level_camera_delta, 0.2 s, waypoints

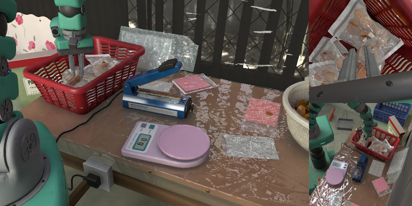R -263 464 908, -7 100 -3, -91 -7 -41, 16. Camera 584, -1 54 84, 100 1 0

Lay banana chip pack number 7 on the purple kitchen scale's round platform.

R500501500501500500498
